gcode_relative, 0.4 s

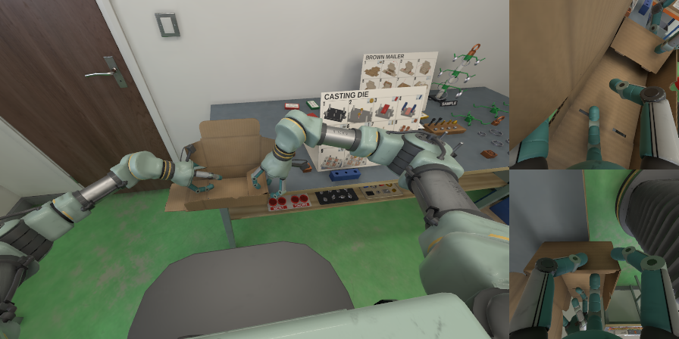R 463 -104 62, 1 25 -97, -84 52 13, 40, tips 0 -20 145, 32 18 145, -23 15 145. L 543 80 41, 19 -78 -59, -54 -59 60, 53, tips 0 34 147, 31 -18 146, -30 -17 147. Base. Head -8 48. Camera 98 -12 562, 66 -9 -74, -14 -99 0

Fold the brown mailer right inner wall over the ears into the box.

T1 G91 G1 X1.0 Y1.1 Z-6.5 A-3.4 B0.0 C0.0 S35.5
T2 G91 G1 X0.0 Y0.0 Z0.0 A0.0 B0.0 C0.0 S79.9
